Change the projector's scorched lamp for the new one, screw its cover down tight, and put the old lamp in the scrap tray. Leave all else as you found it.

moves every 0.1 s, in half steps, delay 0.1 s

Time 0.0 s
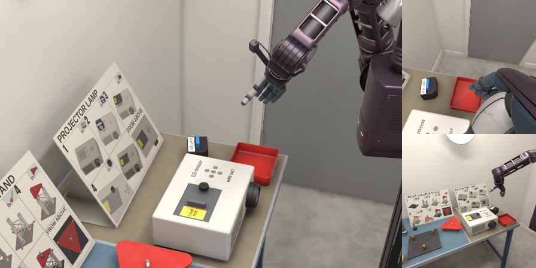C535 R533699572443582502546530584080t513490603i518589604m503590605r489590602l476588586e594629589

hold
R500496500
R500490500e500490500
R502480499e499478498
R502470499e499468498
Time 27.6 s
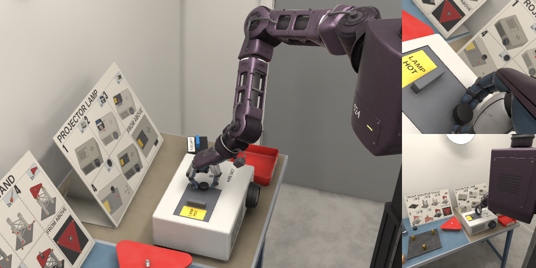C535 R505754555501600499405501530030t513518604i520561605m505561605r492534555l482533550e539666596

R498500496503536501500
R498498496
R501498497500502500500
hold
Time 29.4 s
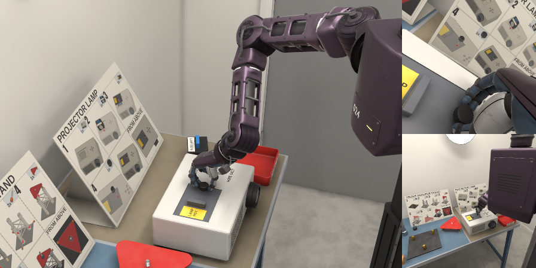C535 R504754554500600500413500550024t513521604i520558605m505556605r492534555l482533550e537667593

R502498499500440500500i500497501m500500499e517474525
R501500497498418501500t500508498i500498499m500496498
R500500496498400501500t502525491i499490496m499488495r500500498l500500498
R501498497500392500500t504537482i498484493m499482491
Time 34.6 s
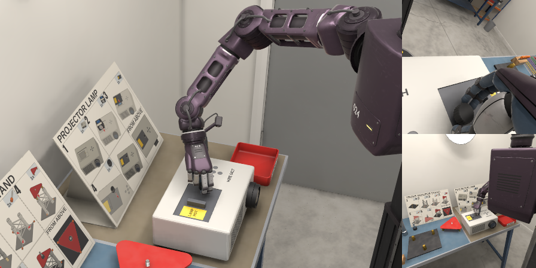C535 R504754554501600501516500401030t513518604i520560605m505560605r492534555l482533550e535661594

R503498497499610503500
R504498494499610503500
R503498492499610503500
R502496495498610501500e511506506
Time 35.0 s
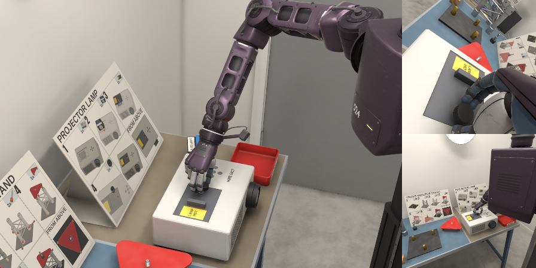C535 R504754554500600500438500421030t513518604i520560605m505560605r492534555l482533550e542656601

R501498497500612500500
R503500501502610499500
R502500499503610501500
R501500497503608501500
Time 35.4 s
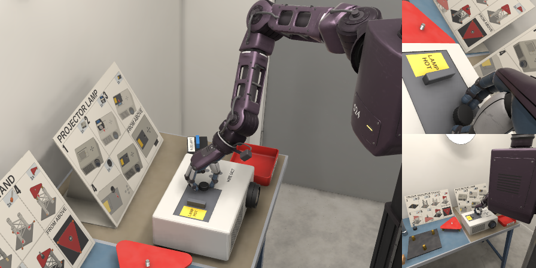C535 R504754555500600500400500503030t513518604i520560605m505560605r492534555l482533550e542662599

R500500496500590500500e472534464
R500500496500566500500e471520467
R498498496503536501500
hold
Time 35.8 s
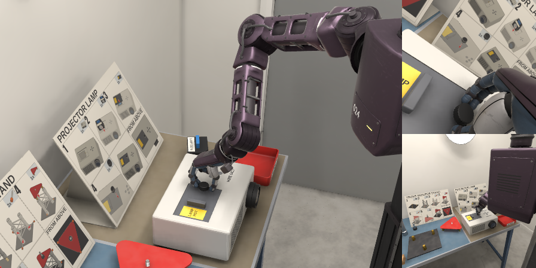C535 R505754554500600500414500551030t513518604i520560605m505560605r492534555l482533550e537667593

hold
hold
Rt500505500i500496500m500495500
R501500497498498501500
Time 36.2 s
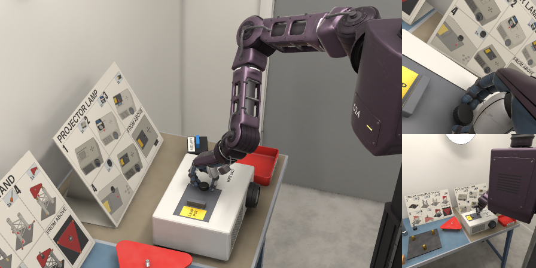C535 R504754554500600500414500551030t513518604i520560605m505560605r492534555l482533550e537667593

R501500497498494501500i500496500m500495500
R502500499500486500500t500504500i500496500m500497500
R500498500500464500500t501516495i499494498m500492497r500500499l500500499
R499498498500440500500t503531486i498486495m500485493r500500497l500500498e517474525
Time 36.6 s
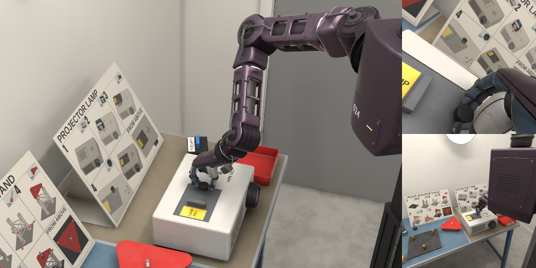C535 R504754554500600500410500544021t513522605i520556605m505556606r492534555l482533550e538667594

R499498498501416502500t504538480i498482493m499482491
R499498498501400502500t503535483i498484494m499483492l501500498
R499498498500392500500t503534484i498483494r500500498l501501498
R497498499500388500500t502530486i498484495m502486494r500500498
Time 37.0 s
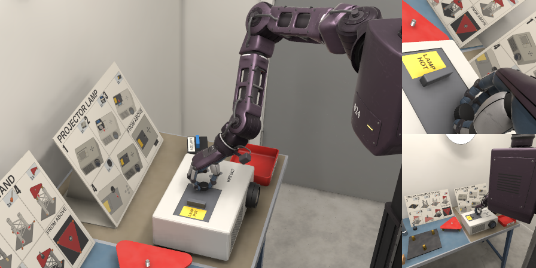C535 R505754554500600500404500471017t514525604i519555605m503553605r492534552l483533547e544659601

R497498497500390500500t501526489i499487496m502488495r500500498l500500498
R498498496500390500500t500522492i499490497m501490496r500500498l500500498
R498498496500388500500t499518494i498492498m500492497r500500498
R500498496500388500500t499514495i498494498m500494497r500500498l500500498e474510479
